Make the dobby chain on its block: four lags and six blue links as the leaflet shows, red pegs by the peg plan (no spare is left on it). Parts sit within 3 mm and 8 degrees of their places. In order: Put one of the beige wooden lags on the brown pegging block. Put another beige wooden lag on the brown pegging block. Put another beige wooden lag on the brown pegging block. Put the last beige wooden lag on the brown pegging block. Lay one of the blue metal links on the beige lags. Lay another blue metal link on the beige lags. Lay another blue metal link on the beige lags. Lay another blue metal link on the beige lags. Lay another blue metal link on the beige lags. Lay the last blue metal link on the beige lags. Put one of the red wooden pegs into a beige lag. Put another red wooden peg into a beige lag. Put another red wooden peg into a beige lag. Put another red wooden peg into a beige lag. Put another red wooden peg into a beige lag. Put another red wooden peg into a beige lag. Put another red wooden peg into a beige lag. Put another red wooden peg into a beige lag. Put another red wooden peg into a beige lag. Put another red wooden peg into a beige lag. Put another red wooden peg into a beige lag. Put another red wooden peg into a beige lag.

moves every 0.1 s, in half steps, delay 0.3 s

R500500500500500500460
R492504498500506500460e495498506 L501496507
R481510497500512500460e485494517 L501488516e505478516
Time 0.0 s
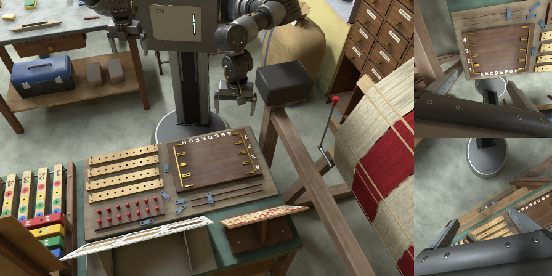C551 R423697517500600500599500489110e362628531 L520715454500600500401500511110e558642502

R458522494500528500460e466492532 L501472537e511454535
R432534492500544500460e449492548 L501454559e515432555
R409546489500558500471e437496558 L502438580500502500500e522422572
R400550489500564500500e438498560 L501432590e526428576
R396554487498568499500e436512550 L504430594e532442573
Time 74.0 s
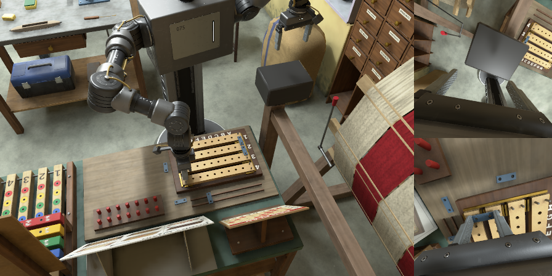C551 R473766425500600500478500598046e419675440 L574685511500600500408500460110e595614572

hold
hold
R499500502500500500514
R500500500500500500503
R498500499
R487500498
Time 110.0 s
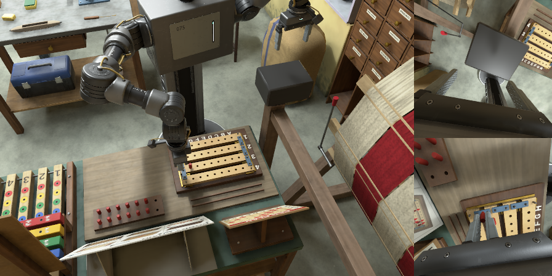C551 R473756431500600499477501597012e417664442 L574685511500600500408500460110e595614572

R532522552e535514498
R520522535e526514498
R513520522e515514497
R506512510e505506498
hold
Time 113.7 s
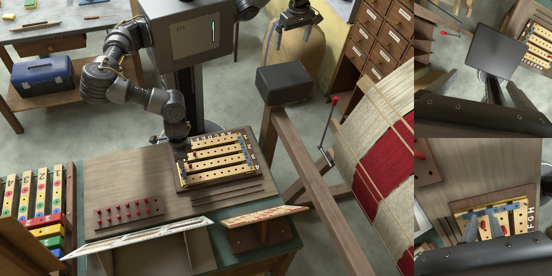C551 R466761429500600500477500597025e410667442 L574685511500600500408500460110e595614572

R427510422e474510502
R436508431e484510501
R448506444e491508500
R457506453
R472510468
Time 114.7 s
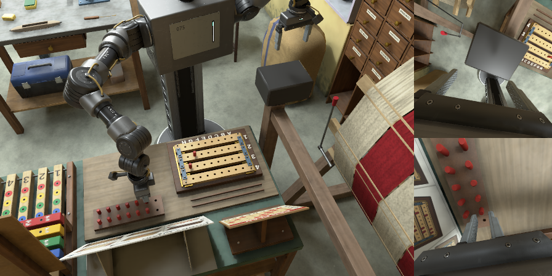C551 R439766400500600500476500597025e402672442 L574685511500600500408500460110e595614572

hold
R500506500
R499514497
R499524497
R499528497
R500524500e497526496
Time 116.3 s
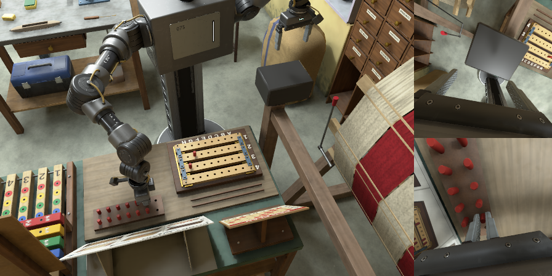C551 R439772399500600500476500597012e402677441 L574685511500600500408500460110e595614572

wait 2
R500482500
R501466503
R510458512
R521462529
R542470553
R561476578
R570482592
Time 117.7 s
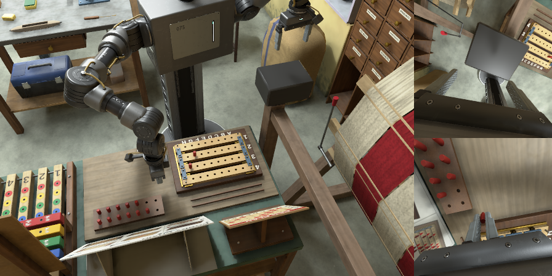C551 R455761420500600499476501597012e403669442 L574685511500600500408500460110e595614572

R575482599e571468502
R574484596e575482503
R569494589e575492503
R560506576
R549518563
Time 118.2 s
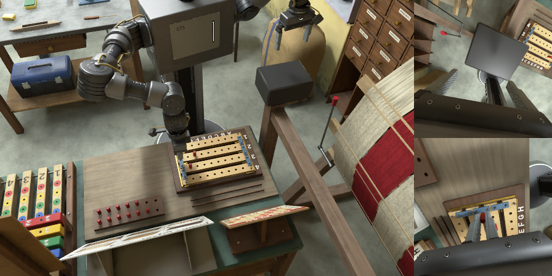C551 R473756444500600500477500597012e419663443 L574685511500600500408500460110e595614572

R539522551
R525522535
R516520522
hold
R503506504
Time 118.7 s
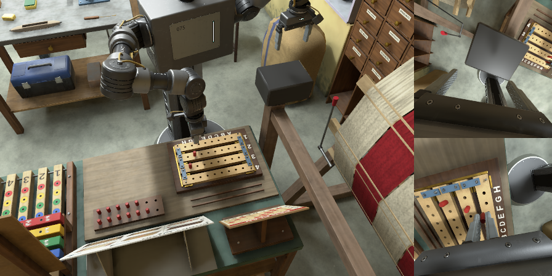C551 R485759460500600500477500597012e433665443 L574685511500600500408500460110e594614572

hold
R500500500
hold
hold
R498506499
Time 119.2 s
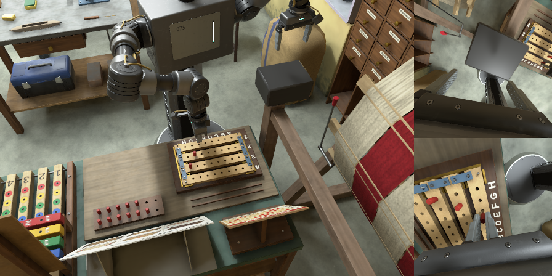C551 R487761462500600501477499597012e435666443 L574685511500600500408500460110e594614572

R496514498
R496522500
R498526499
R500524500
R502518501
R500508500498500499500
hold
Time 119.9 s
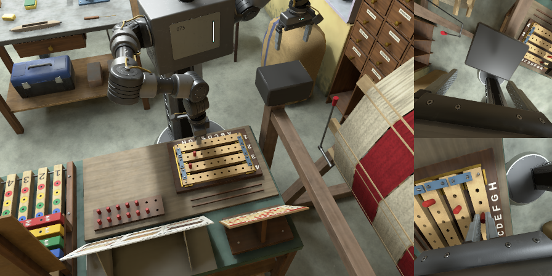C551 R486765462500600501477499597012e435670442 L574685511500600500408500460110e595614572

hold
hold
R500502500500500500514
R500502500500500500513
hold
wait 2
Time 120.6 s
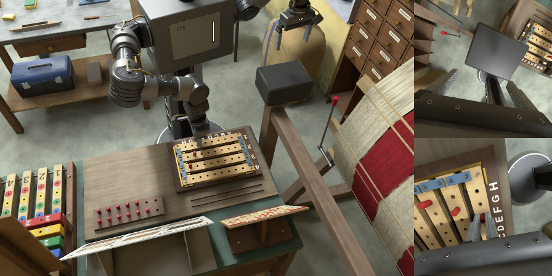C551 R486767462500600500477500597012e435671442 L574685511500600500408500460110e595614572

hold
R500502500
hold
R499496502
R499488502
R500478500
R500470500
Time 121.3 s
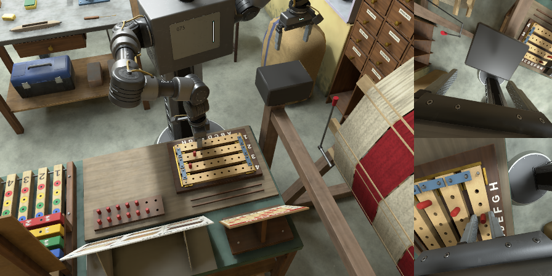C551 R486767462500600500477500597025e435671442 L574685511500600500408500460110e594614572

R496466494
R489468483e484472505
R475478460e463478501
R459492436e447492498
R446504416e433504495
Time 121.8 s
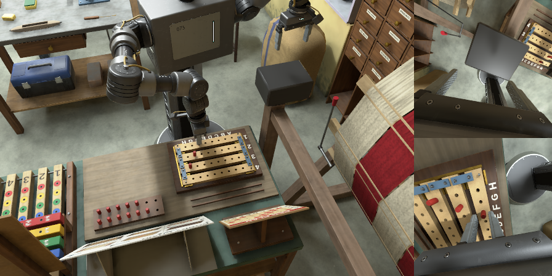C551 R486760461500600500477500597025e433666443 L574685511500600500408500460110e595614572

R438508405
R437508403
R436508402
R437508403
R436508402
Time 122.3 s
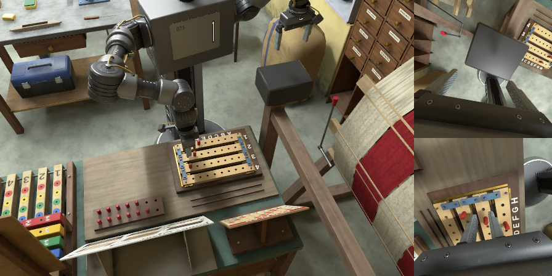C551 R473760441500600500477500597025e417666442 L574685511500600500408500460110e595614572

R437508400e470504502
R437508400
R438506401499498502500
R439508404
R444506411
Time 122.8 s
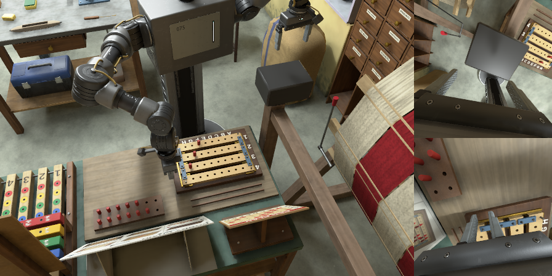C551 R458762417500600501477500597025e408668442 L574685511500600500408500460110e595614572

R449506420
R459506432498500499500e510526494
R464506443e512522495
R474506458
R483510471
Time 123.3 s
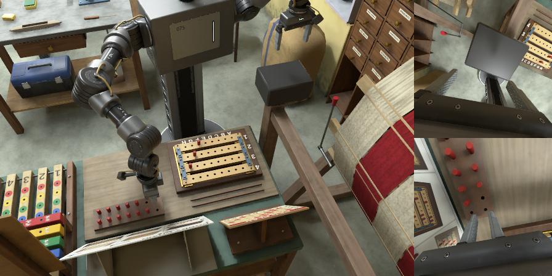C551 R444764395500600501476499597025e409672441 L574685511500600500408500460110e595614572

R492510485
hold
hold
hold
R500500500
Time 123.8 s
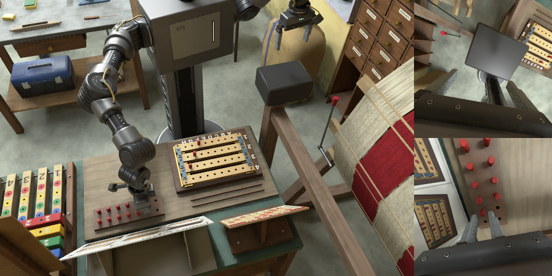C551 R441766389500600500476500597025e412675440 L574685511500600500408500460110e595614572

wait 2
R502506501
R502514501
R502524501
R501528498
R500524500
R500516500
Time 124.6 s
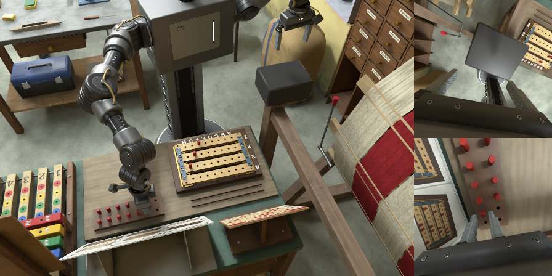C551 R441768390500600500476500597025e412677440 L574685511500600500408500460110e595614572

R500506500
R500502500
hold
R500500500500500500482
hold
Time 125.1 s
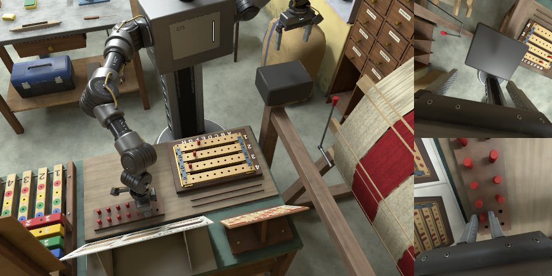C551 R441772389500600500476500597025e413679440 L574685511500600500408500460110e595614572

hold
hold
hold
hold
hold
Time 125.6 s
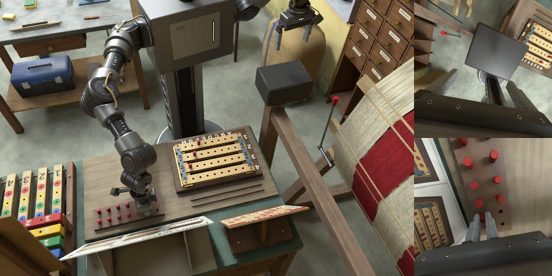C551 R441772389500600500476500597012e413679440 L574685511500600500408500460110e595614572

hold
R500484500
R501468503
R512458508
R526462515
R552470529
R575478543
R590484553
R593484555
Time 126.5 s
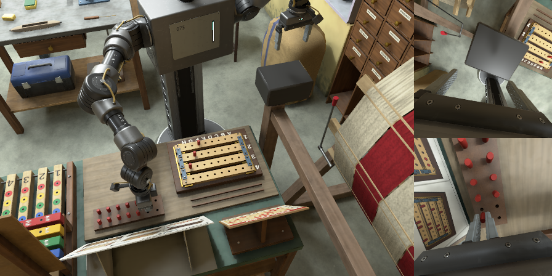C551 R445765391500600500476500597012e413674440 L574685511500600500408500460110e595614572

R597482556
R597482556
R598486559
R598490559500502500500e562486507
R597496556e573482511
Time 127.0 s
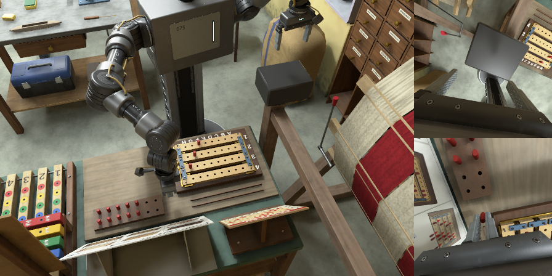C551 R466760404500600500476500597012e422672440 L574685511500600500408500460110e595614572

R590500553e572486512
R583502549
R572504544
R559504535
R547504526
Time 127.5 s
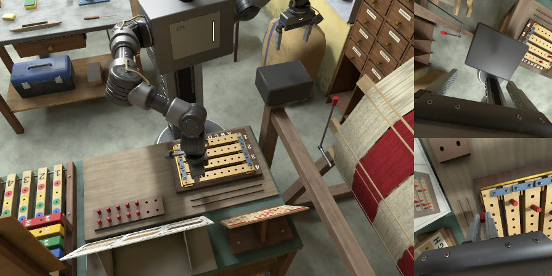C551 R489759418500600500477500597012e438669443 L574685511500600500408500460110e595614572

R535504520
R520508513
R508508506
hold
hold
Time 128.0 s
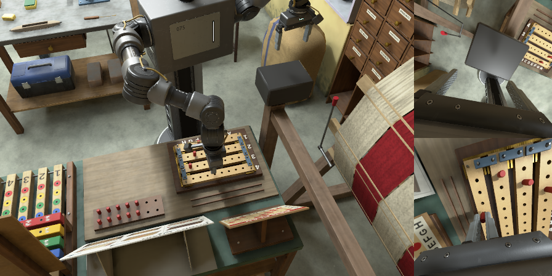C551 R502760425500600500477500597012e447671445 L574685511500600500408500460110e595614572

R500500500
hold
hold
R500506500
R500514500
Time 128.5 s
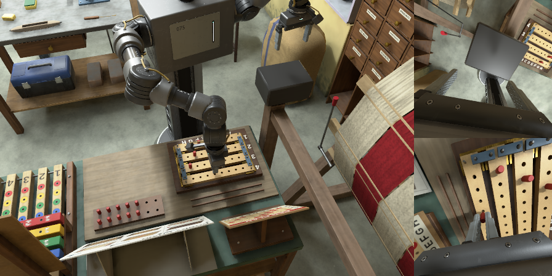C551 R502761426500600500477500597012e448671445 L574685511500600500408500460110e595614572

R500522500
R500526500
R500522500
R500518500
R500510500
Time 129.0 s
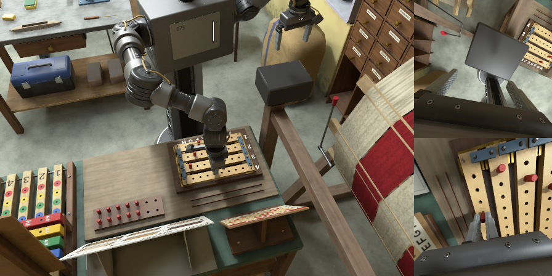C551 R502764426500600500477500597012e448674445 L574685511500600500408500460110e595614572

hold
hold
hold
R500502500500500500514
R500502500500500500513
hold
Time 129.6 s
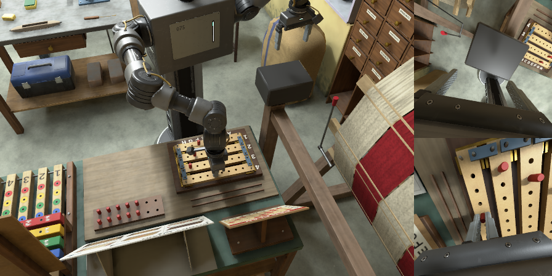C551 R502767426500600500477500597012e448675444 L574685511500600500408500460110e595614572

hold
R499496502
R499488502
R500478500
R500470500
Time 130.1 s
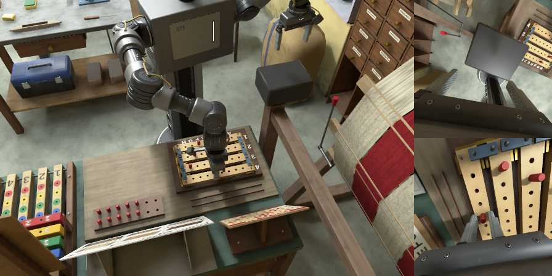C551 R502767426500600500477500597025e448676444 L574685511500600500408500460110e595614572

R492468498
R479468494
R455478482
R425492471e437484488
R402506463
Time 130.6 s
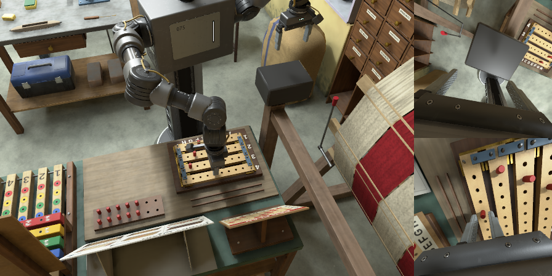C551 R501760425500600500477500597025e446671444 L574685511500600500408500460110e595614572

R391508458
R389510457
R387508458
R387510458
R387508458e420502502
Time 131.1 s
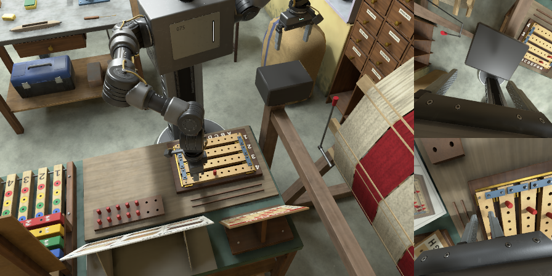C551 R479761416500600500477500597025e427670441 L574685511500600500408500460110e595614572

R388510456500498500500e427500506
R389508457e431502507
R397508461e440506507
R407506466e452506507
R421506471e461506507
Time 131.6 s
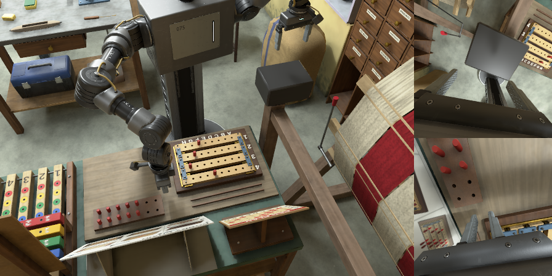C551 R451763405500600500476500597025e407671441 L574685511500600500408500460110e595615572

R432506474e470506505
R449508481e480506503
R466512487
R483510494
R495506497
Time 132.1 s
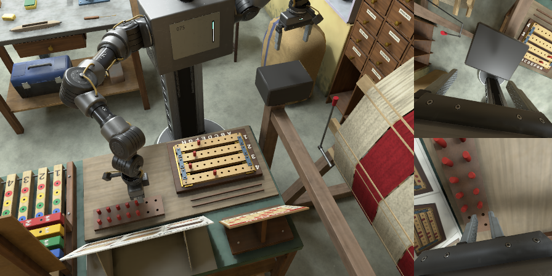C551 R433765398500600500476500597025e397672443 L574685511500600500408500460110e595614572

hold
hold
hold
hold
R500506500
R501512498
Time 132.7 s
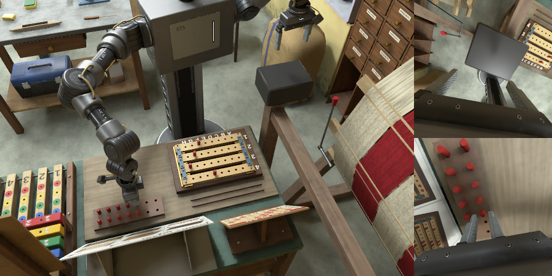C551 R431766397500600500476500597025e396673443 L574685511500600500408500460110e595614572

R501522498e503528495
R501528498
R499526502
R499516502
R500506500500500500500
hold
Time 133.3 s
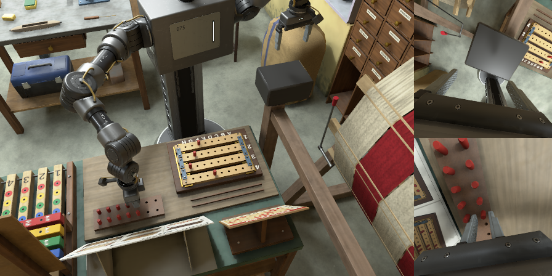C551 R431771397500600500476500597025e397678442 L574685511500600500408500460110e595614572

hold
R502500501500500500482
hold
hold
hold
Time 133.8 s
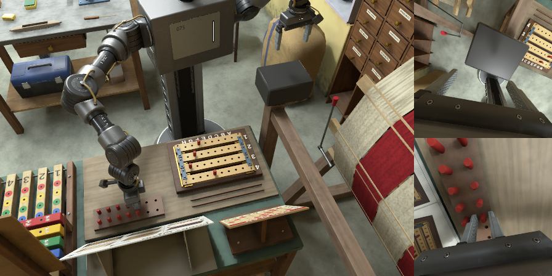C551 R431772397500600500476500597025e397678442 L574685511500600500408500460110e595614572

hold
hold
R498484499
R502468501
R512458508
R528460516
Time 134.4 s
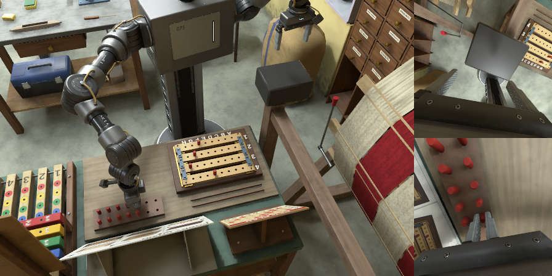C551 R431771397500600500476500597012e397678442 L574685511500600500408500460110e595614572

R556470531
R579478543
R594484553
R601482558e551484492
R602482559e557482493
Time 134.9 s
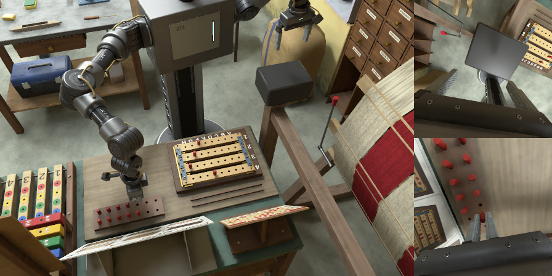C551 R438763401500600500476500597012e399673442 L574685511500600500408500460110e595614572

R603480557
R601482556e569480497
R601482556e576472501
R594484553500502500500e577474503
R585486548
